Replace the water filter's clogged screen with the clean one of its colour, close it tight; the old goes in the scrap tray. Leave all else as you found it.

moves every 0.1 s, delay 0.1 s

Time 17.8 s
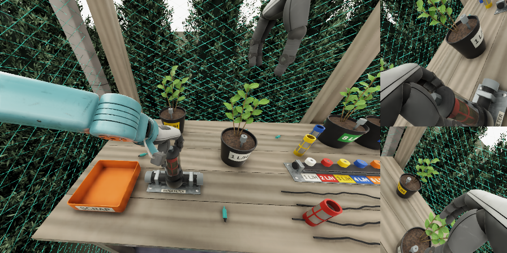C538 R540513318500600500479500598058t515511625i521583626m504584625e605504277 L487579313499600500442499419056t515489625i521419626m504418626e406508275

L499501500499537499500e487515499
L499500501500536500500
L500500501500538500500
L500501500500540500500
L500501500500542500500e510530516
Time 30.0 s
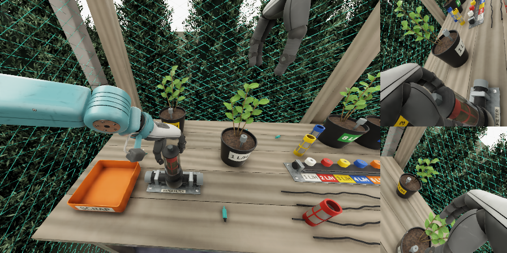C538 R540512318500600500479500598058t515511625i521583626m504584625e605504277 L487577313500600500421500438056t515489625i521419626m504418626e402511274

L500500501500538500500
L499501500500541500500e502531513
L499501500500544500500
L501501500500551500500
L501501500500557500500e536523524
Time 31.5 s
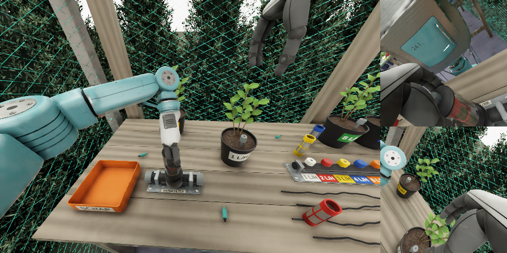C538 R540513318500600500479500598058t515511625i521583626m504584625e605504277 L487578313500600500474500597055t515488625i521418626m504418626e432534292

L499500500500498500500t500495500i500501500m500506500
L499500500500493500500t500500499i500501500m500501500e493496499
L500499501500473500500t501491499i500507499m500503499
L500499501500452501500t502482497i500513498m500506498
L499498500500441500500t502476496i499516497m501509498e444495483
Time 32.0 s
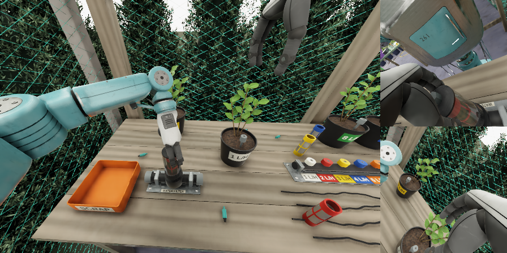C538 R540513318500600500479500598058t515511625i521583626m504584625e605504277 L487578313500600500449500586049t515485624i521421626m504422626e428533291

L499497500500439499500
L499496500500440499500t503476495i499517497m500510498e451481474
L500496500500442499500e463472474
L500496500500449499500e478464477
L500496500501456499500e491460480
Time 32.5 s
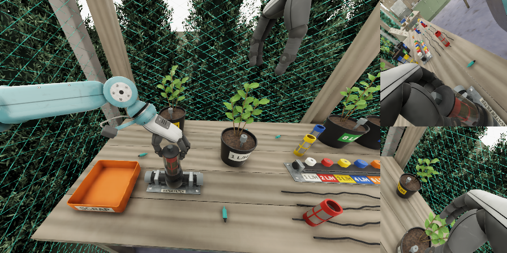C538 R540512318500600500479500598058t515511625i521583626m504584625e605503277 L486578313499600500400499497047t514484624i521421625m503423626e403526280

L500496500501460499500e499458482
L500496500501462499500e509458485
L501496500500464499500
L501496500500464499500e514479496
L501497500500461500500e509499506
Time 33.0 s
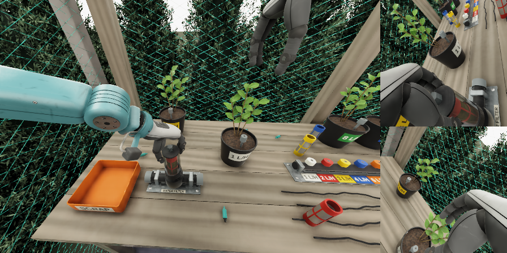C538 R540512318500600500479500598058t515511625i521583626m504584625e605503277 L486578313499600500426499433047t515484624i521422625m503423626e404505272

L501496500500453500500e513512516
L501496500500446499500
L501496501501442499500
L501496501501440500500e556486513
L501496501500439501500e558488510
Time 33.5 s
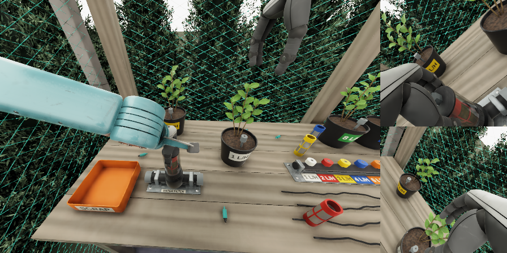C538 R540512318500600500479500598058t515511625i521583626m504584625e605503277 L486577313501600499509499400047t515485624i521422625m503424626e417505278

L500496501500439501500e555497509
L499500499500439501500e551503507
L500501499500446501500e542503503
L501500499500469501500
L500500499500490500500
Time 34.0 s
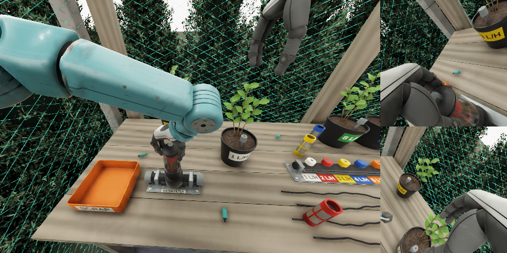C538 R540512318500600500479500598058t515511625i521583626m504584625e605503277 L487576313500600500590500456047t515485624i521422625m503424626e443503282

hold
hold
L500487500
L500473500
L500465500
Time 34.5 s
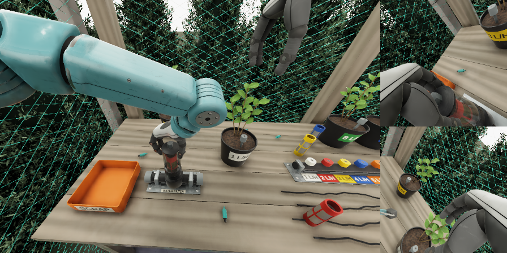C538 R540512318500600500479500598058t515511625i521583626m504584625e605503277 L486573313500600500591500459047t515485624i521422625m503424626e445502282

L500462500
L500460500
L500460500e501481486
L497458503e504475480
R499501500 L492456508500502501500e499479482
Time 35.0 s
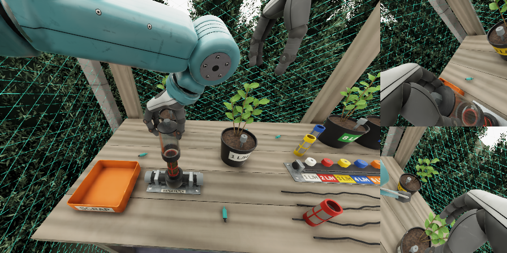C538 R540512318500600500479500598058t515511625i521583626m504584625e605504277 L486552313500600500591500459047t515485624i521422625m503424626e443494276

R491509499500496500500 L481463521500505500500e488490491
R480518498500490500500 L469474533500507500500e479498498
R469527497500485500500 L462481540500507500500e477503501
R462533496500482500500 L463485538500507500500e479505502
R458537496500480500500 L470490531500507500500e484505502
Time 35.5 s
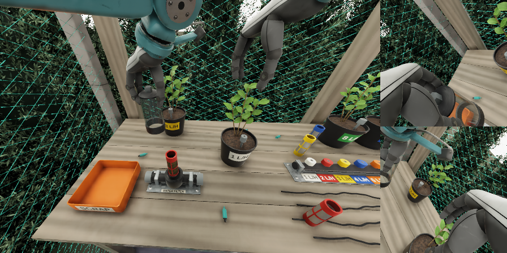C538 R531521317500600500463500593058t515511625i521583626m504584625e604506280 L473536328500600500587499450047t515485624i521422625m503424626e437489272

R457539496499479501500 L478493523501505500500
R457539495499478501500e486517518 L489496512
R458539496500479501500
R458539496500479500500
R458539497500479500500 L500500500
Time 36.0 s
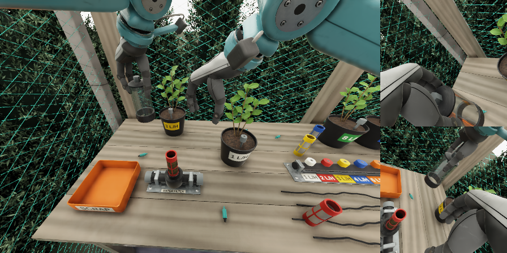C538 R508542315500600500431500572058t515511625i521583626m504584625e595515290 L465534336500600500584500445047t515485624i521422625m503424626e432491273

R459538498500480501500
R461535498500481501500
R469528498500485501500
R478520499501489500500e484511507 L500500499
R489511499e492503503
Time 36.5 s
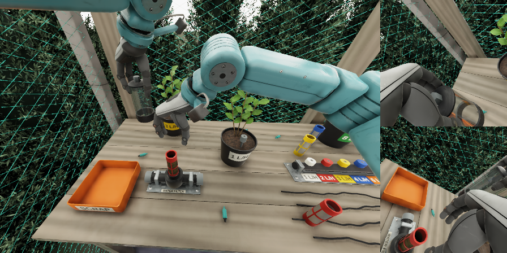C538 R488560313500600500411500546058t515511625i521583626m504584625e582526299 L465534336500600500584500445047t515485624i521422625m503424626e432491273

R496504499500498501500
hold
R501499500
hold
hold
R500510500t500501500
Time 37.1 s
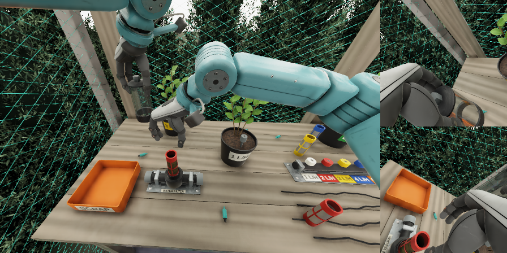C538 R486561313500600500409500542058t515510625i521583626m504584625e580527299 L465534336500600500584500445047t515485624i521422625m503424626e432491272

R500521499t500507500i500496500m500497500
R500530499t500502500i500498500m500498500
R500532499t500505500i500496500m500497500
R499528499t500499500i500500499m500499500
R500521500
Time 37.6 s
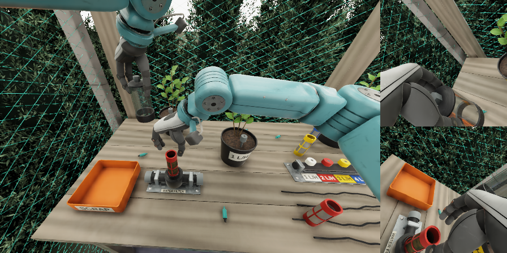C538 R486573313500600500409500542052t515514625i521581626m504581625e581533300 L465534336500600500584500445047t515485624i521422625m503424626e432491272

R500511500t500498500i500501500
hold
hold
R500501499t500503500i500497500m500497500
Rt500505500i500495500m500495500 Lt501475495m501508497
R500501500i500495500m500495500
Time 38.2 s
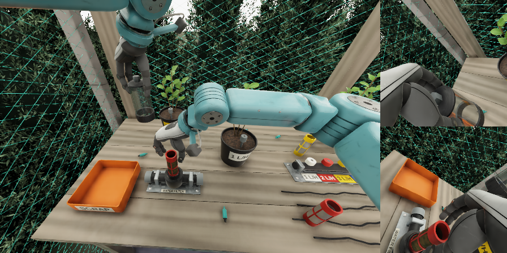C538 R486578313499600500409499542051t515514625i521580625m504580625e581537300 L465534336500600500584500445047t515485624i521422625m503424626e432491272

Rt500505500i500495500m500495500
Rt500504500i500495500m500495500
Rt500505500i500495500m500495500
R500501500t500505500i500495500m500495500
Rt500505500i500495500m500495500
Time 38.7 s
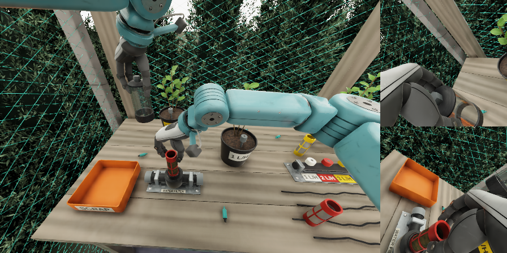C538 R486579313500600500409500542036t515521625i521572625m504572625e581537300 L465534336500600500584500445047t515485624i521422625m504424625e432491272

Rt500501500i500497500m500495500
R500500500t500502500i500499500m500499500
R500497500t500509498i500495499m500498499
R500492500t501517496i500491498m500497498e500491499
R500487500t502521494i500488496m500494497
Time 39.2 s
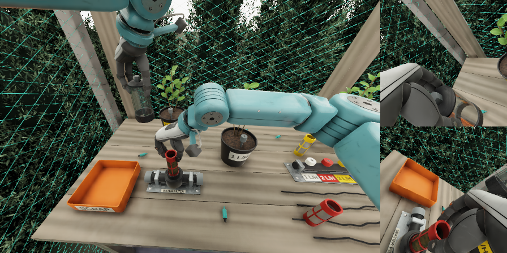C538 R486578313500600500409500542030t515524625i521569626m504568626e581537300 L465534336500600500584500445047t515485624i521422625m504424625e432491272

R500484500t502519495
R499479500t502519495i499487496m500493498
R495475499
R481476495500499500500i499487497
R467482491500498499500
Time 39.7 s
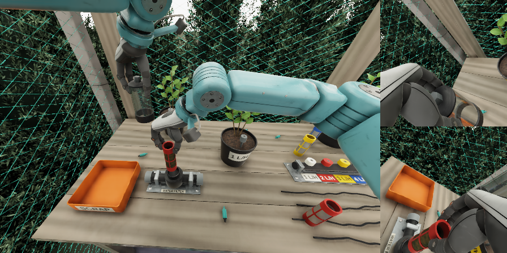C538 R485568312500600500409500542028t515525624i521569625m504567625e580531300 L465534336500600500584500445047t515485624i521422625m504424625e432491273

R456496488500497500500
R451508488500497500500e454498503
R449511489500498500500
R447508491501498500500
R446505494501497501500e449496492
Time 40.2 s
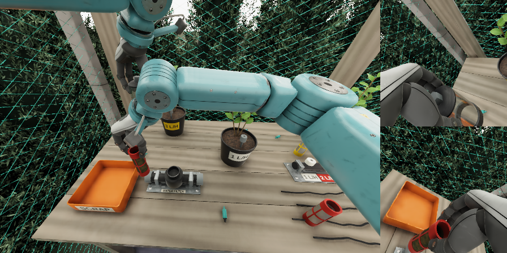C538 R460568307501600500408501538028t515525624i521569625m504567625e557528302 L465534336500600500584500445047t515485624i521422625m504424625e432491273

R447503497500497501500e450490487
R451506499500498501500
R458513499501498501500
R473520500
R488521501
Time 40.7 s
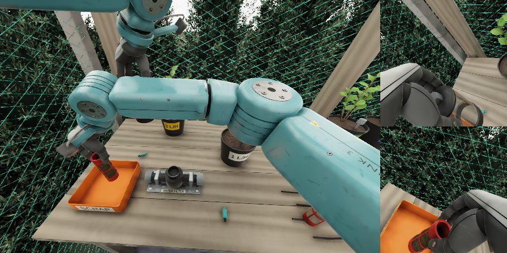C538 R435573305501600500406501534028t515525624i521569625m504567625e532528295 L465534336500600500584500445047t515485624i521422625m504424625e432491273

R498514501
hold
Lt503475495m501508498
hold
R500502500
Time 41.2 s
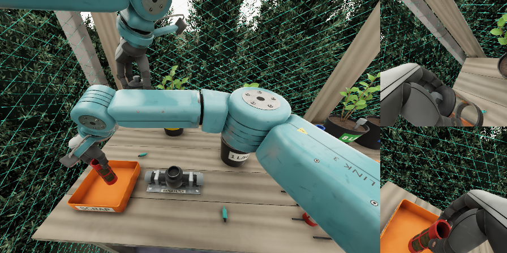C538 R433577305500600500406500534028t515525624i521569625m504567625e529531295 L465534336500600500584500445047t515485624i521422625m504424625e432491273

R499511499
R498521498
R499528498
R500530499
R500524500
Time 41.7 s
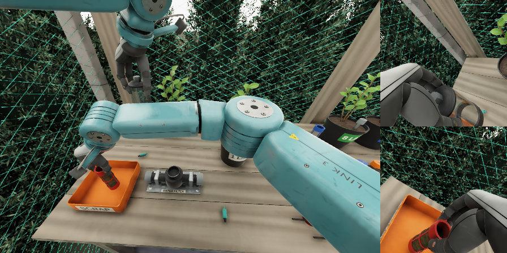C538 R433587305500600500406500534028t515525624i521569625m504567625e529536295 L465534336500600500584500445047t515485624i521422625m504424625e432491273

R500516500e500515500
R500507500
R500502500
R500501500
hold
